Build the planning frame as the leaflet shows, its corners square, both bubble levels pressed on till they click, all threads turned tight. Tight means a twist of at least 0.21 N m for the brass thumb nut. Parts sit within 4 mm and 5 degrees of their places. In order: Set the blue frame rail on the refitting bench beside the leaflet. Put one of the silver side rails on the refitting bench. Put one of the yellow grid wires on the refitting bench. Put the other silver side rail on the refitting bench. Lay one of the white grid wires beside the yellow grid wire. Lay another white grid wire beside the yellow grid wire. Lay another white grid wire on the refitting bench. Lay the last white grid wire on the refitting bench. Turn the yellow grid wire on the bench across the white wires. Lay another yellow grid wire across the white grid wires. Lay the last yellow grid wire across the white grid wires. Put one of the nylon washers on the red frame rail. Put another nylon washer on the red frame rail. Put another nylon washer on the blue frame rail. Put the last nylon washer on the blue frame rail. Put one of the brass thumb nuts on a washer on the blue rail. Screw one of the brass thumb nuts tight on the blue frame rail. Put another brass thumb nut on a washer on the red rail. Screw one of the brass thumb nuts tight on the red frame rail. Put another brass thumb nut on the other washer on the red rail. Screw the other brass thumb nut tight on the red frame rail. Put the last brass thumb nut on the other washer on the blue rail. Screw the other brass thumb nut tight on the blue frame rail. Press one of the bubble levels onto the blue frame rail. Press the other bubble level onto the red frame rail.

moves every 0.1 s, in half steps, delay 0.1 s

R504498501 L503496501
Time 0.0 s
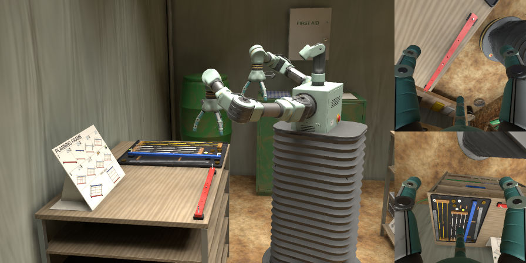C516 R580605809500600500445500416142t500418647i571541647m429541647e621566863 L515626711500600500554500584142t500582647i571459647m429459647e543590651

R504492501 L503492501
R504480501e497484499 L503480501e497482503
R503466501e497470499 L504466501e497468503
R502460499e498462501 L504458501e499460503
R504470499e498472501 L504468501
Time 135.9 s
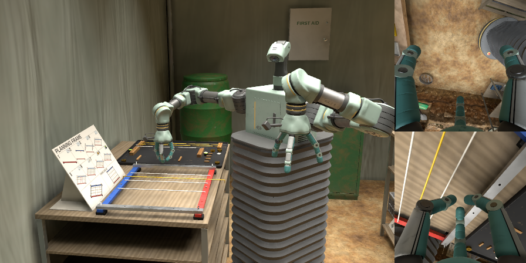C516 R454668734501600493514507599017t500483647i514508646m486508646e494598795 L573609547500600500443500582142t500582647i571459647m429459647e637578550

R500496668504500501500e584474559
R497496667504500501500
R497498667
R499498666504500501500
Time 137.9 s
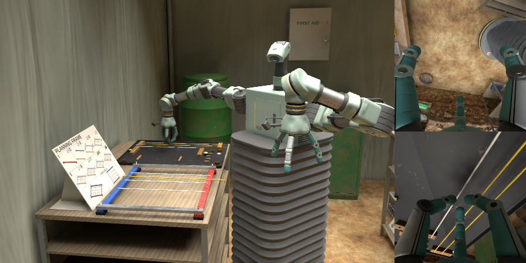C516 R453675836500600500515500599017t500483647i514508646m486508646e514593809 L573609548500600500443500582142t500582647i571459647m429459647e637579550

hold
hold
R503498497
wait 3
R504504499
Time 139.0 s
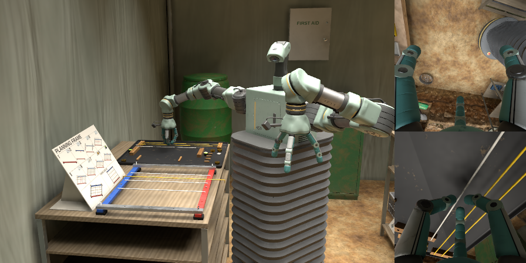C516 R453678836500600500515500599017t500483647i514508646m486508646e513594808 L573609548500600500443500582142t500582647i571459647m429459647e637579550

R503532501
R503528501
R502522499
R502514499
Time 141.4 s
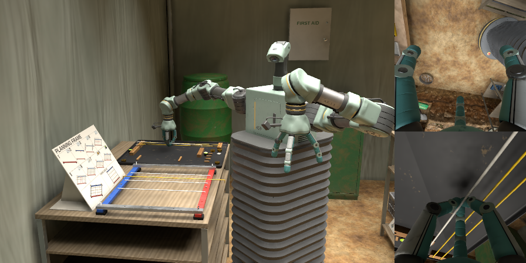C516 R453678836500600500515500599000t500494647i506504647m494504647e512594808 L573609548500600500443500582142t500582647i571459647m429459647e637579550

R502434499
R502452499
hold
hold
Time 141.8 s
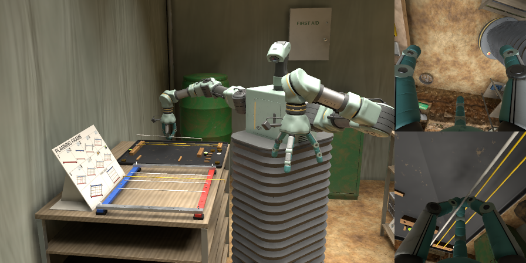C516 R453669836500600500515500599000t500494647i506504647m494504647e516591809 L573609548500600500443500582142t500582647i571459647m429459647e637579550

hold
hold
R502492480
R503486457
R503484423
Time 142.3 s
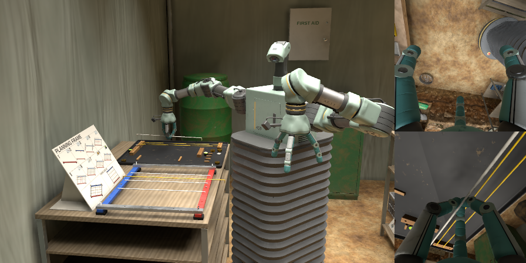C516 R453668835500600500515500599000t500494647i506504647m494504647e516591810 L573609548500600500443500582142t500582647i571459647m429459647e637579550

R504486396
R504490368
R503492352e508498504
R501494342
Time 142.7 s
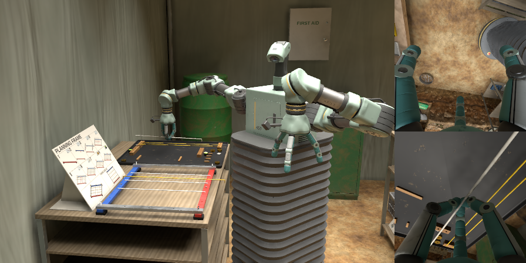C516 R453667821500600500515500599000t500494647i506504647m494504647e520588811 L573609548500600500443500582142t500582647i571459647m429459647e637579550

R503496339497500499500
R502496337
R504498337
R504498337
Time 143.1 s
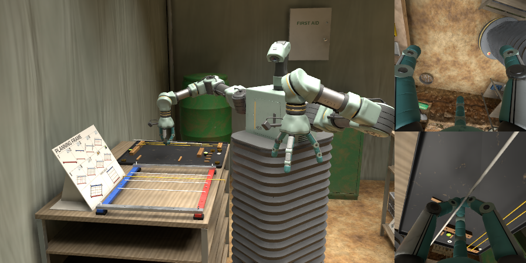C516 R453666795501600500515500599000t500494647i506504647m494504647e519588811 L573609547500600500443500582142t500582647i571459647m429459647e637579550

R505498339
R503496339
R503496339
R503496339497498499500
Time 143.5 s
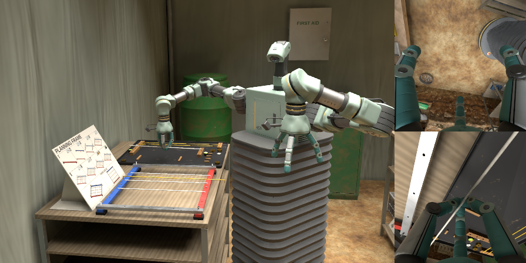C516 R453666769501600500515500599000t500494647i506504647m494504647e510591806 L573609547500600500443500582142t500582647i571459647m429459647e637579550

R503498339
R503498339
R503498339
R503496339e403540401
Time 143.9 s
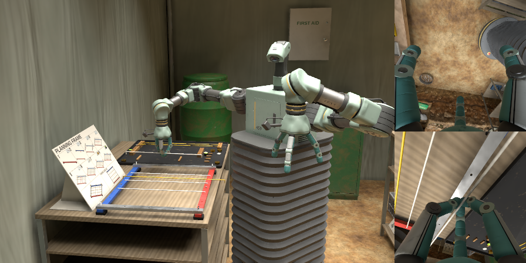C516 R453666740502600499514501599000t500494647i506504647m494504647e492599794 L573609547500600500443500582142t500582647i571459647m429459647e637579550

R503496339
R503496339
R503496339
R503496339497500499500
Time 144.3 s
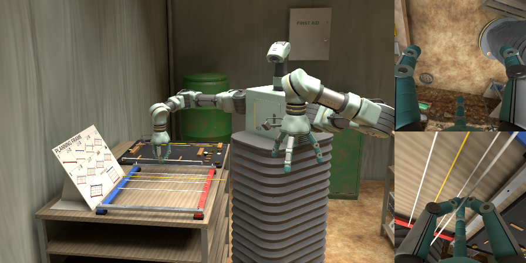C516 R452666717502600499514501599000t500494647i506504647m494504647e481603781 L573610547500600500443500582142t500582647i571459647m429459647e637579550

R501496340
R503496339
R503496339
R503498339
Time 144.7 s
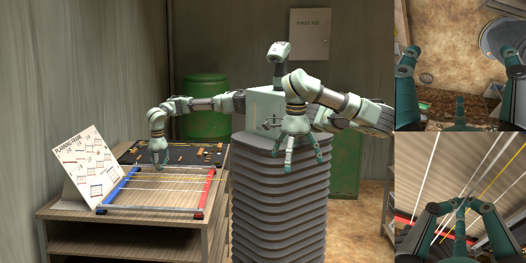C516 R452666691502600498514501599000t500494647i506504647m494504647e469607760 L573610547500600500443500582142t500582647i571459647m429459647e637579550

R503498341
R503502348
R502508356
R503522379498498501500
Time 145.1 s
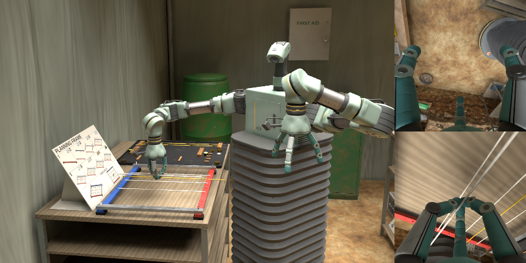C516 R452667665503600498514501599000t500494647i506504647m494504647e464609735 L573610547500600500443500582142t500582647i571459647m429459647e637579550

R503538405
R502552441
R500558466
R500552487
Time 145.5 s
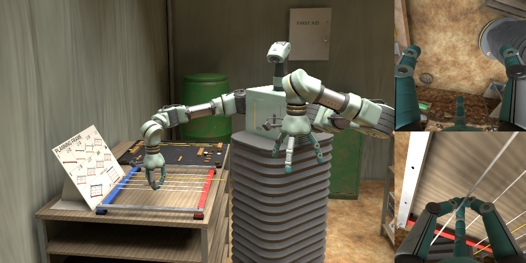C516 R452672647503600498513501599000t500494647i506504647m494504647e464612717 L573610547500600500443500582142t500582647i571459647m429459647e637579550

R501542497
R501524502
hold
hold
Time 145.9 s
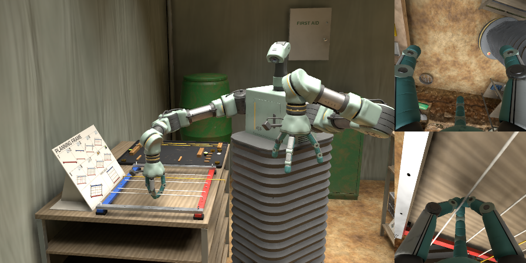C516 R452680645502600498513502599000t500494647i506504647m494504647e465617715 L573610547500600500443500582142t500582647i571459647m429459647e637579550

hold
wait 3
R500496506
hold
hold
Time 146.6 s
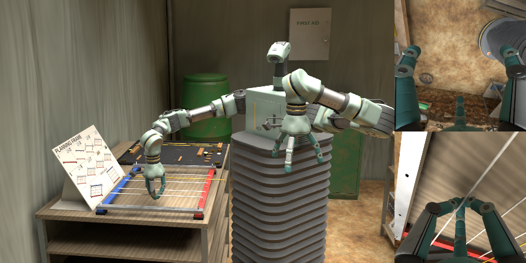C516 R452680645502600498513502599000t500494647i506504647m494504647e465617715 L573610547500600500443500582142t500582647i571459647m429459647e637579550

hold
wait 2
R501498504498500501500
R499498504496500499500
R499498504494500500500
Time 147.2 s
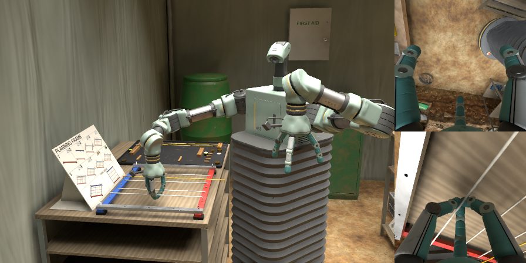C516 R452680645502600497513502599000t500494647i506504647m494504647e465617716 L573610547500600500443500582142t500582647i571459647m429459647e637579550

R499498504494500500500
R501498504494500502500
R501500504494500502500
R501500502492500501500
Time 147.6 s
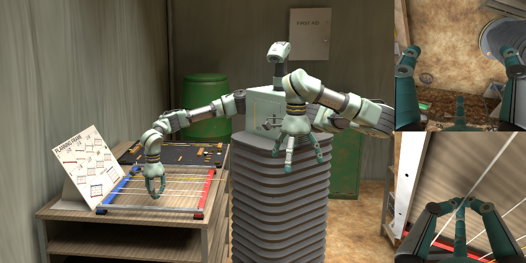C516 R452680645502600494513505599000t500494647i506504647m494504647e465618718 L573610547500600500443500582142t500582647i571459647m429459647e637579550

R501502502
R501502502494500500500
R501506504
R501508504
